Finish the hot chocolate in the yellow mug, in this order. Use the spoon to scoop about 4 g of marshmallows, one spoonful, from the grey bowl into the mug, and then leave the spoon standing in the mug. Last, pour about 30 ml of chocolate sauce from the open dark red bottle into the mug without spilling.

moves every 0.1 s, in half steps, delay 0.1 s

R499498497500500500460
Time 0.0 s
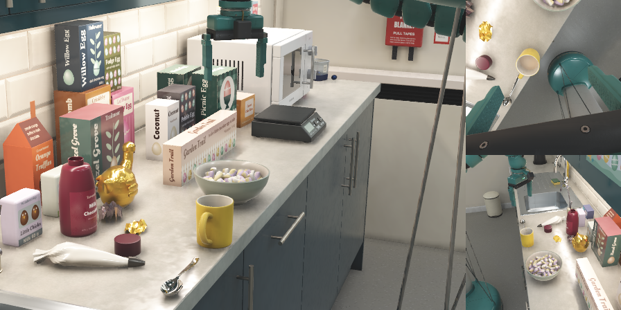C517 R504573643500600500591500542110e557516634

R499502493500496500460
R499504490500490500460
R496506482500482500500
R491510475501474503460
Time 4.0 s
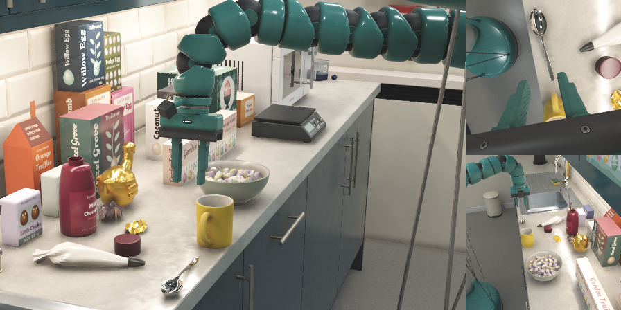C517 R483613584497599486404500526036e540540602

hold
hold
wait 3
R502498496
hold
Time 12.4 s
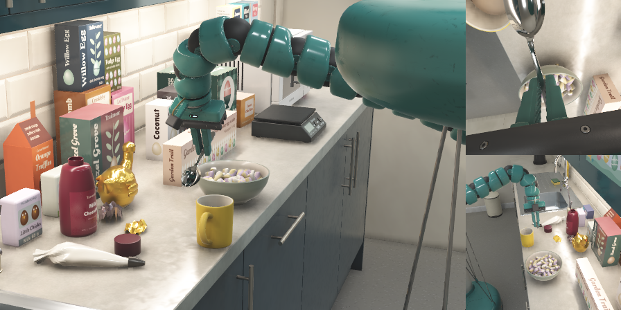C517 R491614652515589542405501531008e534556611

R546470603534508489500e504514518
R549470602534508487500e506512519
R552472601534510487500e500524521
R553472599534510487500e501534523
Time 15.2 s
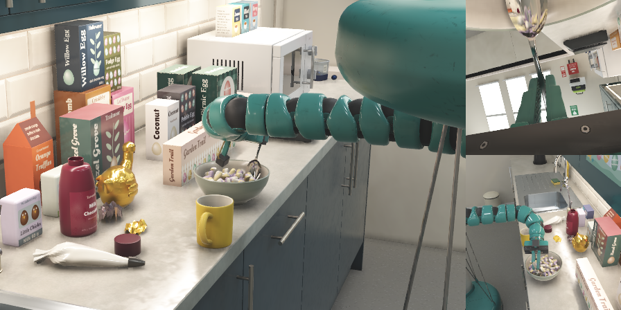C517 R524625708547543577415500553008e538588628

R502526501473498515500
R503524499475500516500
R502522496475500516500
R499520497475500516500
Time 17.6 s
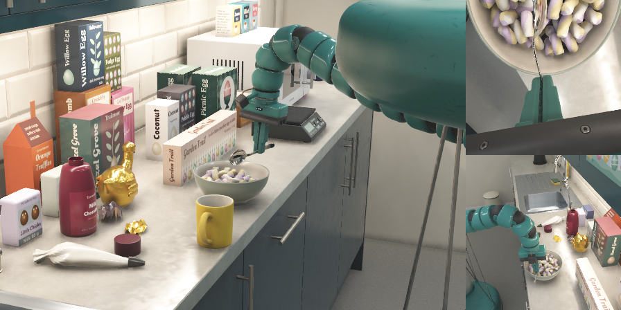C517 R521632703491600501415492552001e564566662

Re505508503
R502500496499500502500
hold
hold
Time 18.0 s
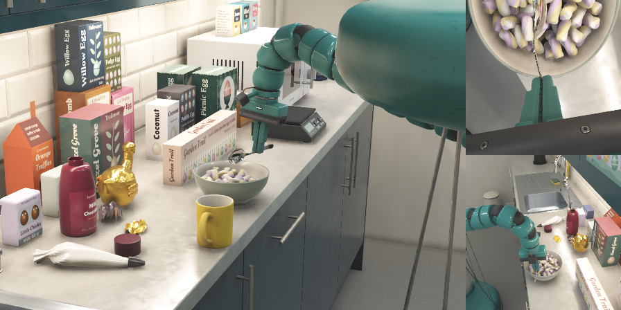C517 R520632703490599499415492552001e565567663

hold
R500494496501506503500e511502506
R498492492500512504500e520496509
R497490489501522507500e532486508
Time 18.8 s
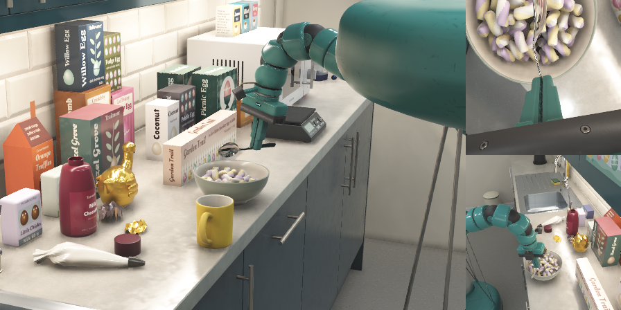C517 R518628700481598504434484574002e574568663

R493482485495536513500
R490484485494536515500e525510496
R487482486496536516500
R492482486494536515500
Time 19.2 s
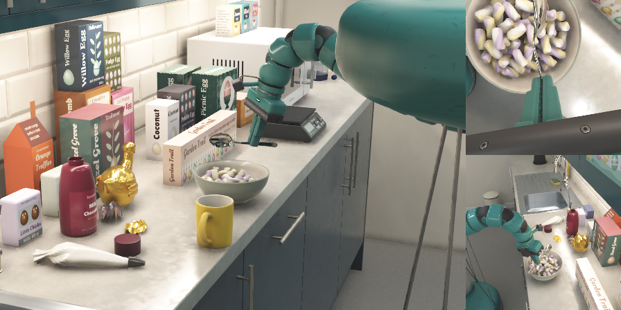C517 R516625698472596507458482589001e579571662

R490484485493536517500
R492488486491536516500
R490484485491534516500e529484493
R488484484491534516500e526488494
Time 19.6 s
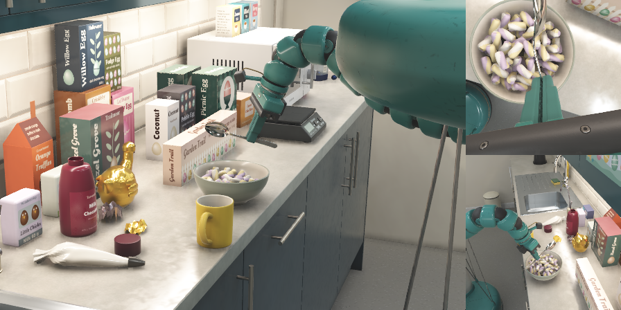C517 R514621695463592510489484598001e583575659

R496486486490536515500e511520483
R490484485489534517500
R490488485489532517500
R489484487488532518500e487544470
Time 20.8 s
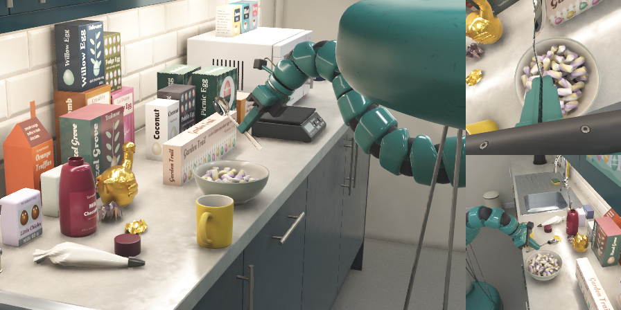C517 R508613687439577519556524579001e574594639

R488490484483528518500
R492490486482528520500
R492490486481528522500
R490490485480528521500
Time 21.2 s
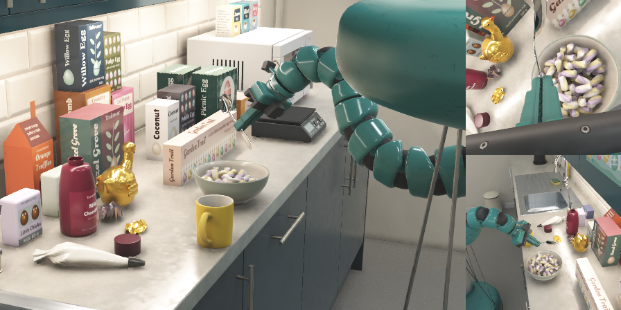C517 R506611685432570523566544562001e571599632

R490492485480526521500
R490492485480524521500e492522482
R490490485480524521500e491524484
R492492486480524521500e491518475
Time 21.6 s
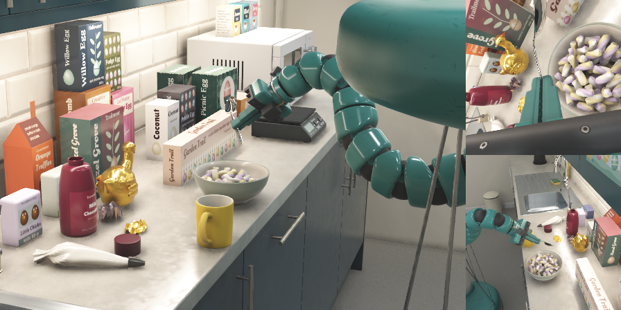C517 R505610683427564525567560543001e570603628

R491494484477524522500
R488496489474524522500
R490496490476522523500
R492492486478522524500
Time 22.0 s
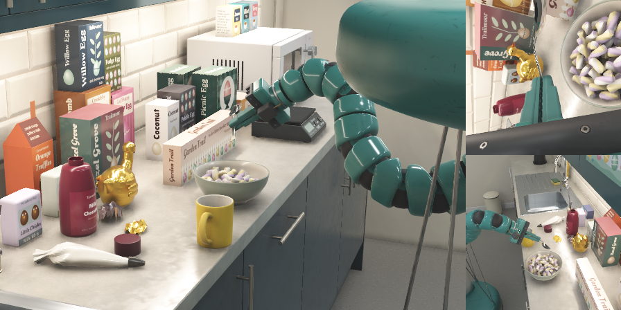C517 R503609680422557527562576520001e569605621

R492494486476522523500
R492498486474520522500
R490496485476518523500
R492494486476518523500
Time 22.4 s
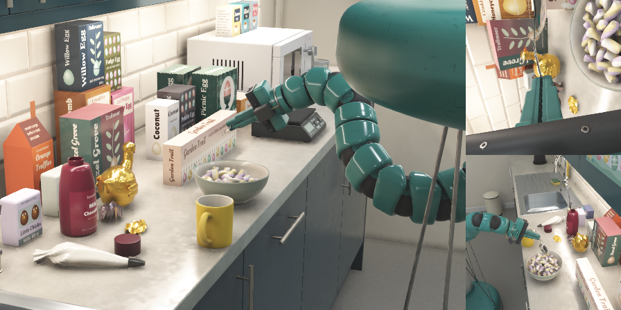C517 R501608677417548529549587496001e569607614

R491496484474516522500
R493498485474516522500
R493498485473516524500
R493498485473516524500
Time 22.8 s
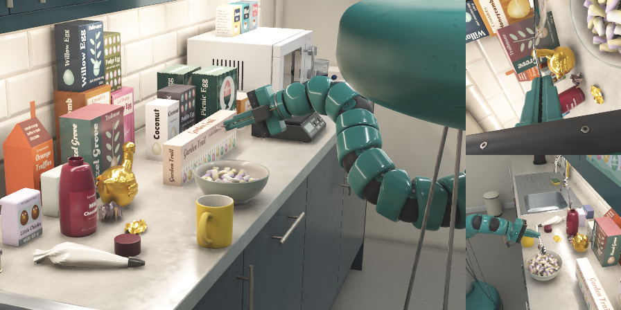C517 R499608675413539531532591473001e569609608

R492498486473514524500
R492498486473514524500
R493498485472512526500
R493498485470512525500
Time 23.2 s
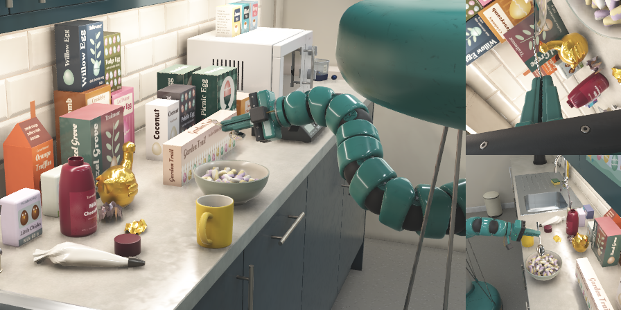C517 R498608672410530532512587452001e569613603

R493498487470510525500
R493500485473510524500e507578515
R493502485473510524500e507576513
R490496481469508527500e507548495
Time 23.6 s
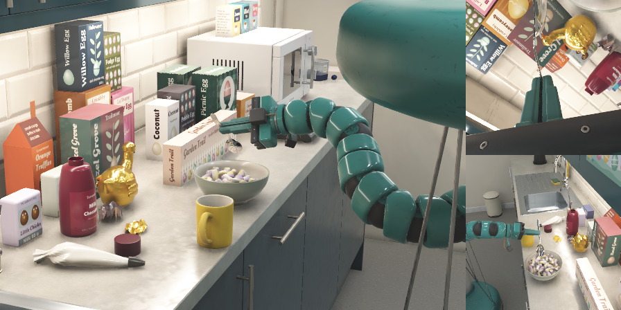C517 R496608670408521534494576435001e570623602

R492498482469506528500e507526483
R494500485469506527500e507522483
R493500487470506525500e506524485
R493498487473506524500e503518481
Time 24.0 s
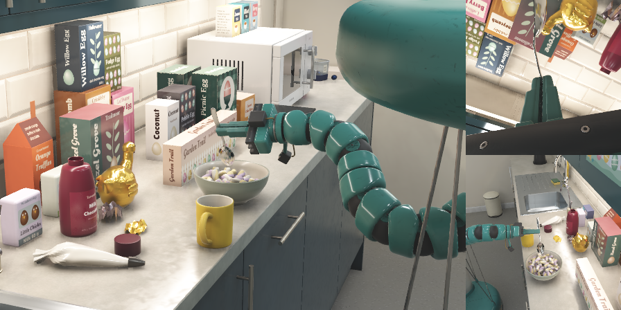C517 R495608666407510534476553419001e571628599

R495498488474504522500e504512480
R495500488480502516500e506514485
R496502491487502511500e505516491
hold
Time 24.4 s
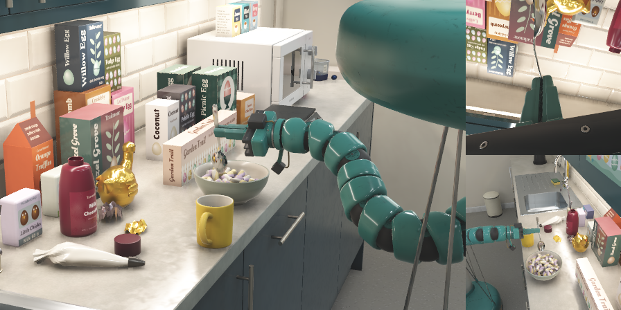C517 R494608665407505535469539413001e572631596

hold
R499498497500500500500
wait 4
R500500496
R498500495
hold
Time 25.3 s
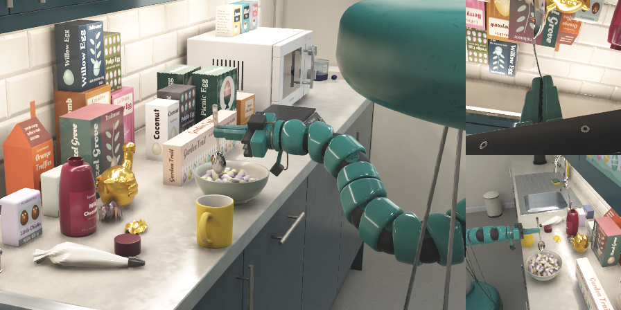C517 R494608665407504536469539413001e572631595

hold
hold
R502510501498500499500
R502524505494500499500
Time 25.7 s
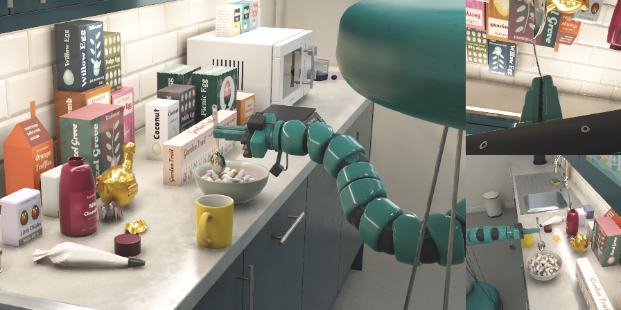C517 R494609665407505536469538413001e572631596

R503534506495500497500
R503536506497500496500
R503538504503500495500
R500538500508500493500
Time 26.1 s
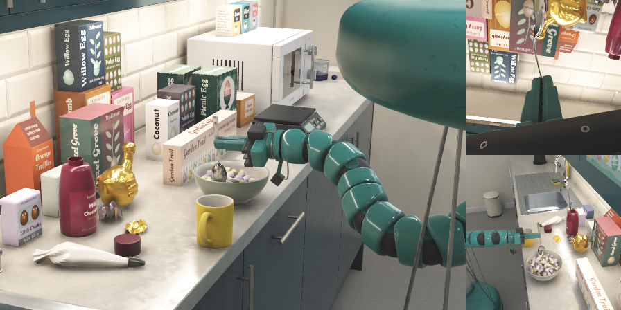C517 R494617666407508535470537412002e574635597

R500534496515500493500
R499532493520502493500
R499530493523502492500
R498530492526500489500
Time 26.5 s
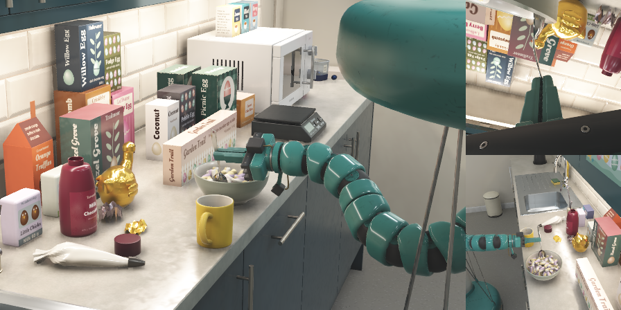C517 R494624666407507537472553420002e576641596

R498528492526500489500
R498526495525500488500
R500526496525500488500
R501524498526500489500
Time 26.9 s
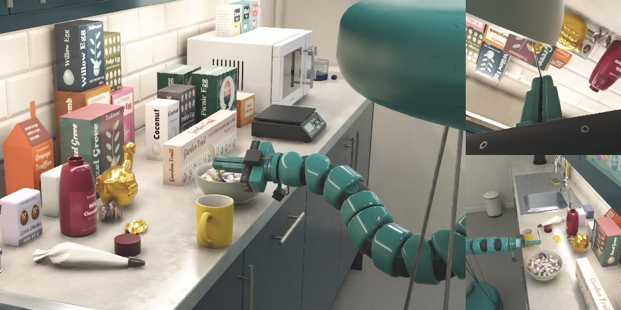C517 R494629665408506538477570432002e579647597

R500522500526502489500e520530513
R502518501526502489500e519526515
R500514500526500489500
R501510498526500489500
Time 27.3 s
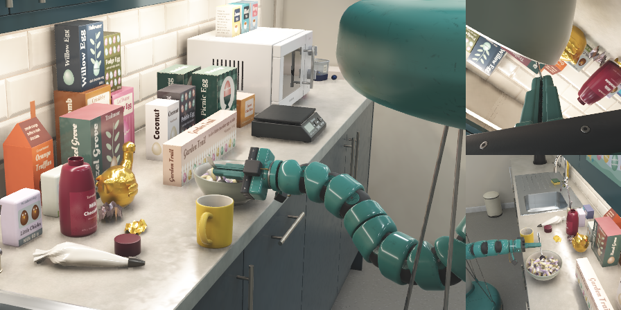C517 R494632666409505540481582446002e583653600

R499504497526500489500
R499496497525500491500
R499486497527500492500
R500478496528500490500
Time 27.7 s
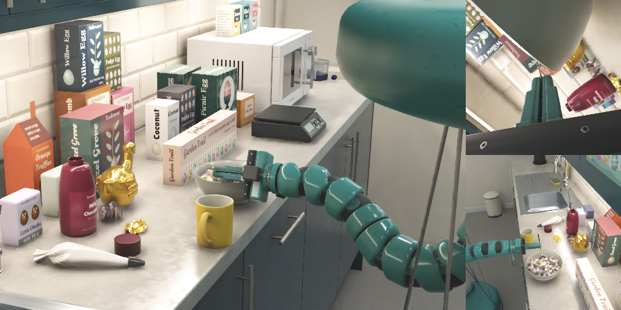C517 R494632666409504541488593465002e585655602

R498480495528500490500
R498486495527500492500
R498492495527500492500
R499496497525500491500
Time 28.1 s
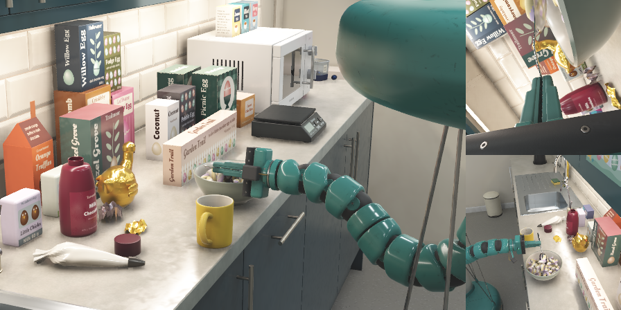C517 R494630665409502542494598481001e587655604

R499498497524500490500
R501500498523500492500
R502500501523500492500
R502500501522500494500
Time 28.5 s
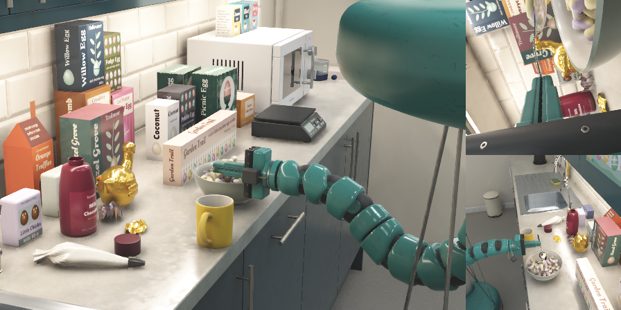C517 R494630665409501542500600498001e590656608

R502500501520500493500
R500500500517500493500
R500500500514500496500
R499500497509500496500
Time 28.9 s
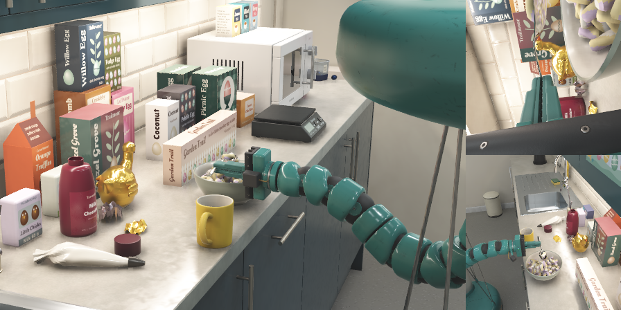C517 R494630666409499542504599511001e592657610

R499502497
R499500497
hold
hold
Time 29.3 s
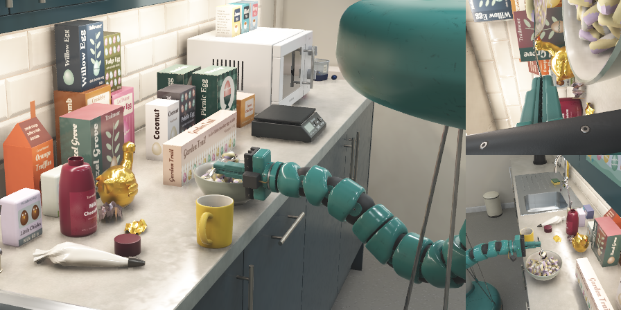C517 R494630666409500542506599513001e592657611

hold
hold
R500496496496500503500
R499492493491500504500
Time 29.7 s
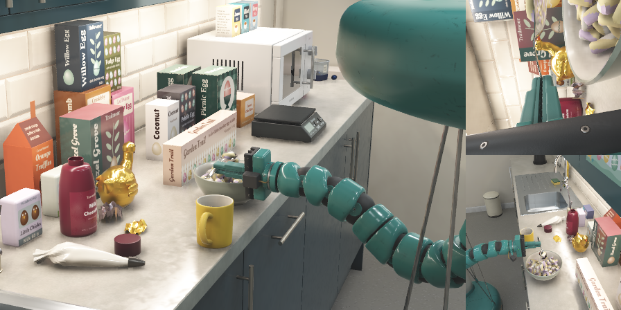C517 R494630666409500542505599512002e592657610

R500488491485500506500
R500486488480500507500
R501482485475500509500
R502478480471500511500e480488473
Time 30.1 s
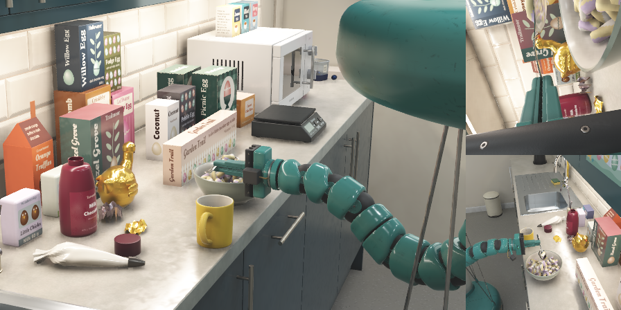C517 R494628664409501542500600497001e589655606

R502476480467500514500
R501476482466500513500
R500478484464498512500
R500480488464500512500
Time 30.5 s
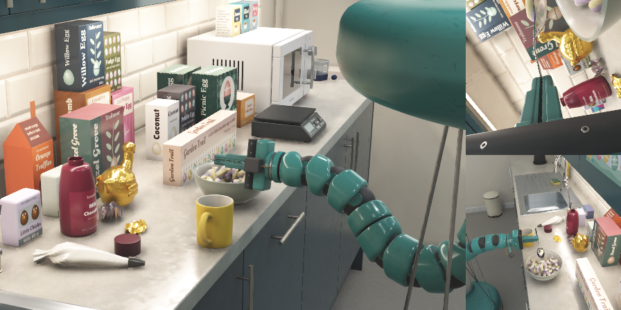C517 R494622660409504541490594468002e583651599

R503478495466500513500
R501478498466500513500
R501478503466500513500
R501478503466500513500
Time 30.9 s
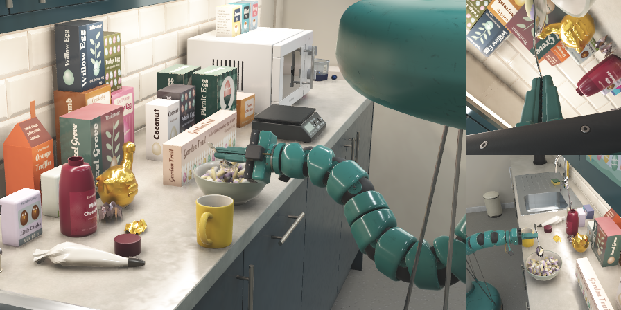C517 R495618660408505540481581445001e578645594

R504480502466500513500
R504480502464500512500
R503484506464500512500
R503488511466500513500
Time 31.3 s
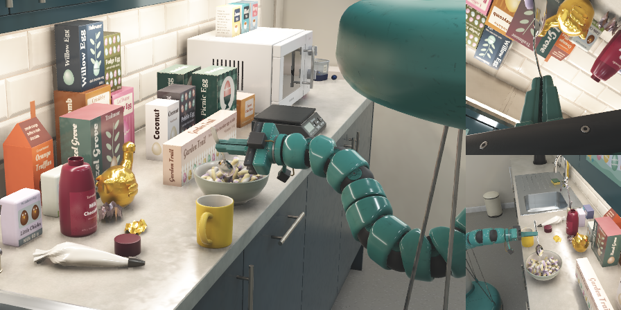C517 R495615661408507538475564428002e574637592

R504492514466500513500e493478508
R507492513468500512500
R505494512472500510500
R504500509477500508500e500494512
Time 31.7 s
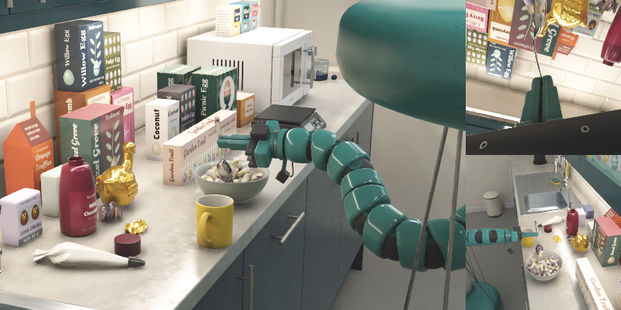C517 R496614664407508536470543415001e573632594

R503516506e508512511
R503530504e512524507
R502538501508500498500
R500540496515500494500
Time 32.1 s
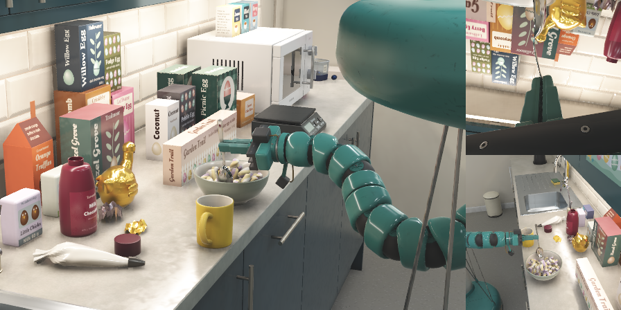C517 R497619666407507536470540413002e575636595

R498538492521500491500
R498532492526500489500
R498530495526500489500
R499528497526500489500
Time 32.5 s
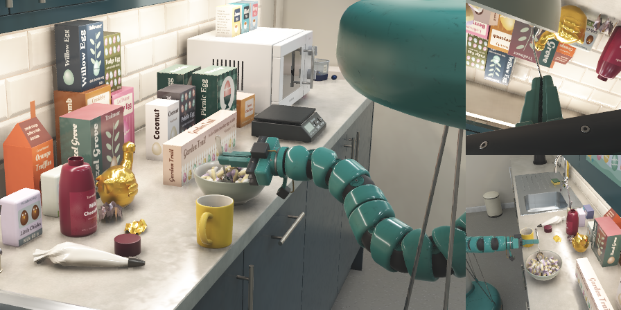C517 R497626665408507538472557422002e579644595

R497526496526500489500
R499524497526500489500
R502522501526500489500
R503520504526500489500
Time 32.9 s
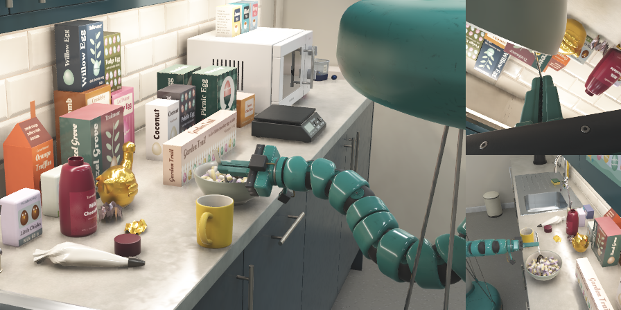C517 R497631665408506539477573435002e582650597

R502516505526500489500
R502514505526502489500
R503508504529502489500
R502504501529500489500
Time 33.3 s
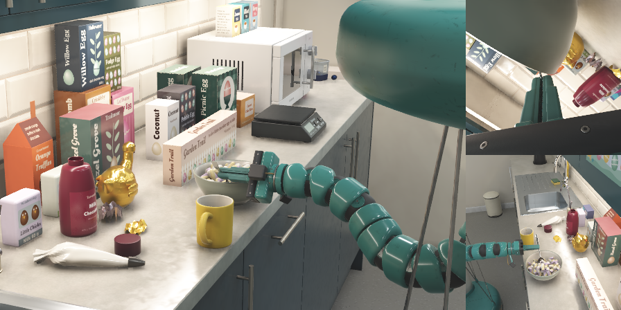C517 R497634666409505540483586451002e586654600

R501500498528500490500
R499498497528500490500
R500494496530500491500
R498488495530500491500
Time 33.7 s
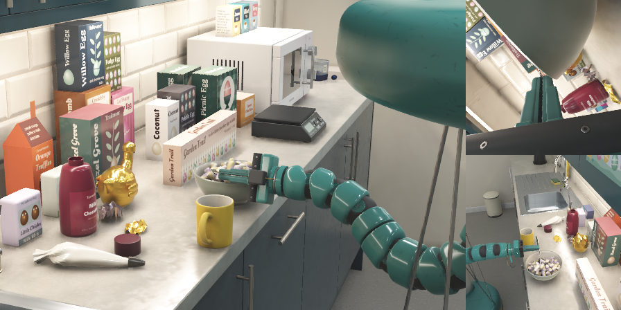C517 R497634666409504541490595470002e589657603

R498486495528500490500
R498486495528500490500e511504517
R498488495525500491500e513504518
R498490495523500492500e512502516
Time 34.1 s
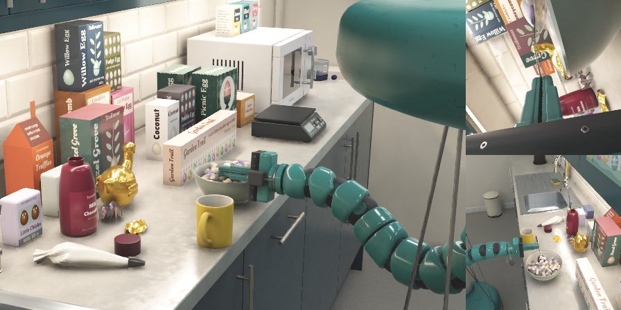C517 R497632666409502541497599489002e591658606

R499492497523500492500
R501494498523500492500
R501494498522500494500
R501494498520500493500
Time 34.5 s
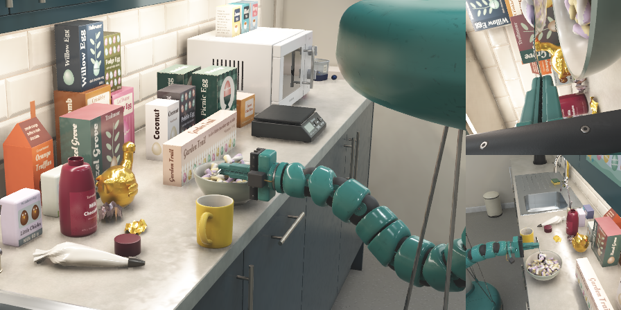C517 R497631666409500541503600506001e594658609

R498496499515500494500
R499496497509500496500
R499498497505500498500
hold
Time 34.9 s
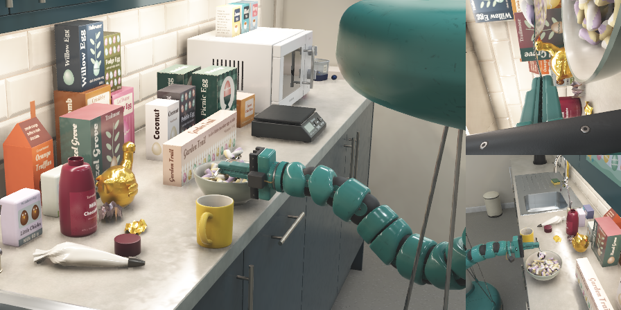C517 R497630666409500541506599513001e595658611

hold
hold
hold
hold
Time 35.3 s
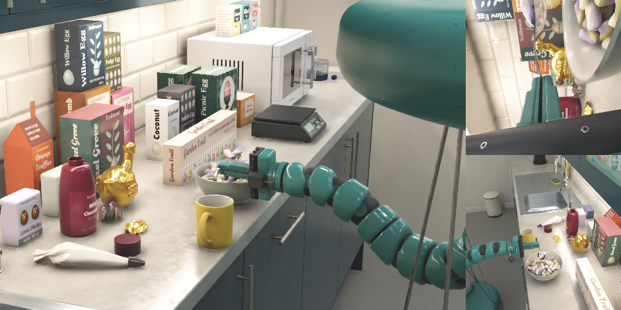C517 R497630666409500541506599513001e595658611

hold
hold
hold
hold
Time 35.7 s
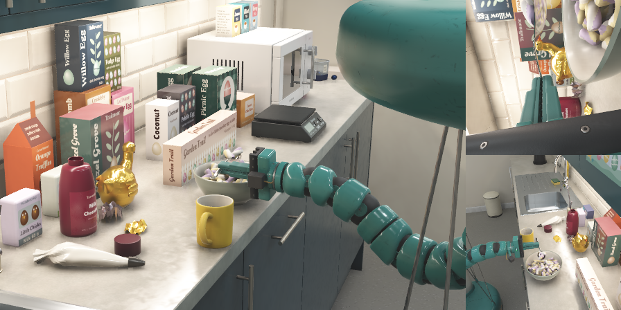C517 R497630666409500541506599513001e595658611

hold
hold
hold
hold
R500494487500502500500
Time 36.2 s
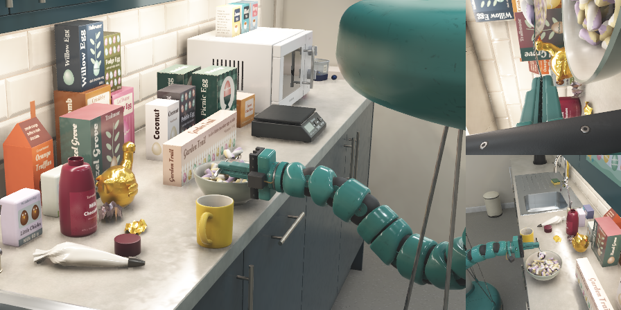C517 R497630666409500541506599513002e595658611

R502490471
R503484454
R500482441
R497480426500502500500
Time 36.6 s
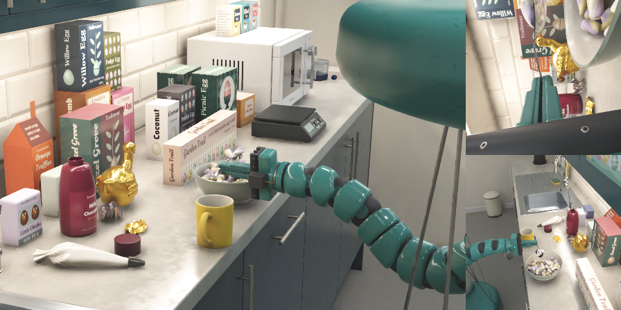C517 R497628659409500542506599513002e593658602

R494478415
R492484411500502500500e485496414
R488490409
R484492409
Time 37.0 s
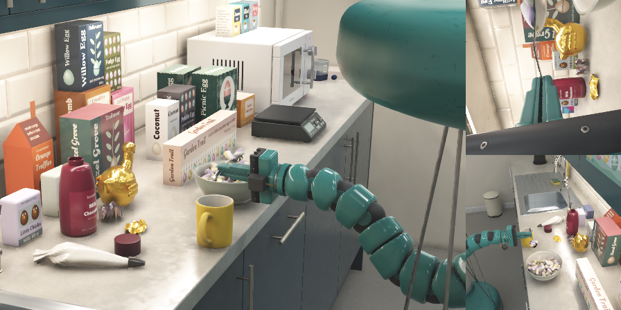C517 R496624639410500544506599513002e589657583

R479494409
R477498408
R477502408
R476508411
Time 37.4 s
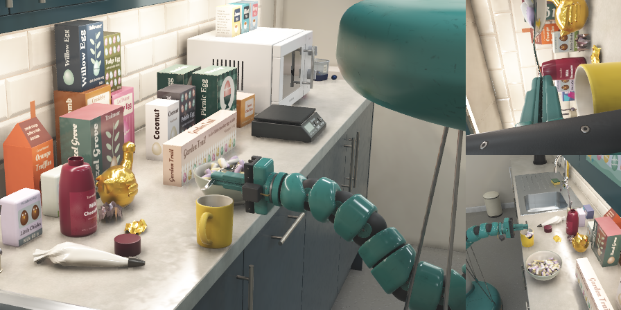C517 R492624623410500544506599513002e587654563

R473514412
R473520419
R476522428499500502500
R481514447494500503500
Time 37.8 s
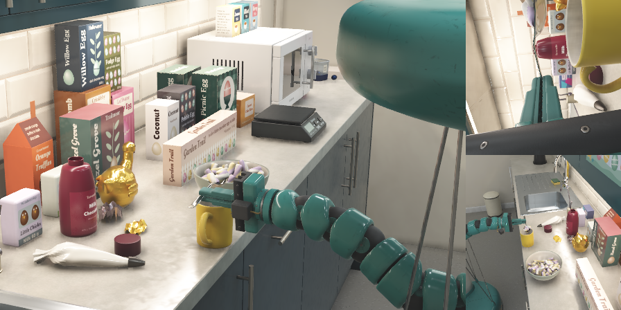C517 R487627605410500544506599513002e587649546

R486504463488500505500
R493494483480500507500
R500486496476500510500
R501482503475500509500e494480494
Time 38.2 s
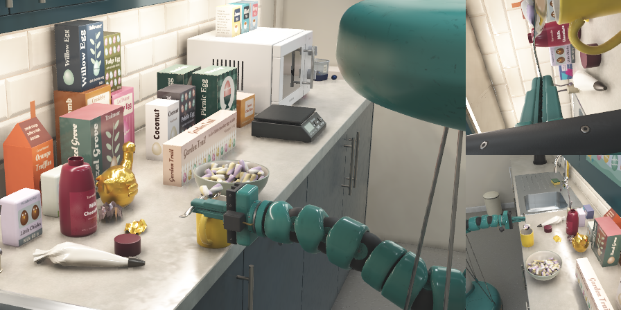C517 R485628598410501544502600501002e586643540

R501480503474500511500e492482498
R501480503474500511500e494484499
R502484501472500510500e493488501
R501484503473500508500e494492503
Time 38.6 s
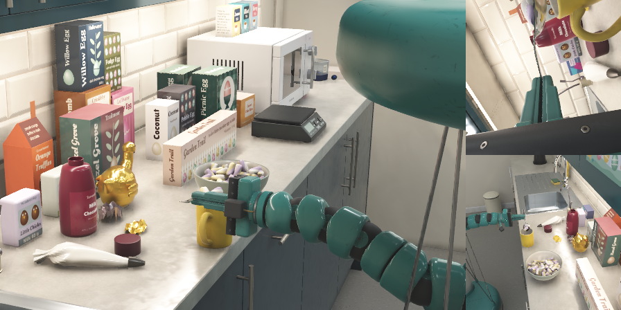C517 R485624599410503543494598482002e585639540

R503484506475500509500e493494505
R502486508474500511500e494494506
R502488508474500511500e494490503
R506486510474500511500e493488505
